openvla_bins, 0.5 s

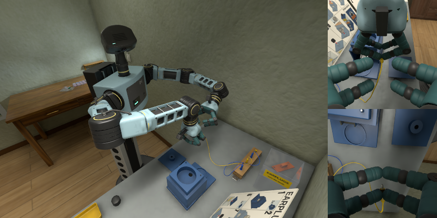R 134 157 717, 17 76 63, -74 -33 59, 0, tips 19 -6 108, 19 7 108, -19 8 108, -19 -7 108. L 174 76 725, -56 79 -25, -74 -33 59, 22, tips 19 19 109, 19 -19 109, -19 -19 109, -19 19 109. Base. Camera 697, -8 -83 -55

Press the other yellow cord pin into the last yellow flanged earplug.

128 128 128 128 128 128 0 128 128 128 128 128 128 128 128 128 128 128 128 126 130 127 128 128 128 51 128 128 128 128 128 128 128 128 128 128 128 128 128 128 128
